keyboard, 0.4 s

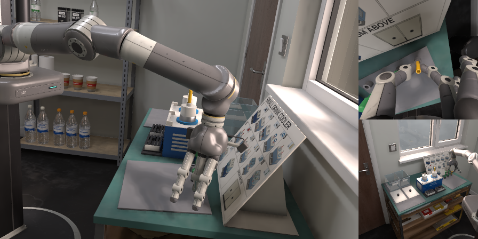R 111 445 819, -3 100 -4, -44 -5 -89, 6, tips 0 -16 175, 30 106 171, 0 13 178, -30 107 171. Base. Camera 507, 3 31 95, 99 -11 0

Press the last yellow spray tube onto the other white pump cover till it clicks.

> r53 w7 q1 x6 index 0 -5 2 ring 0 -4 2
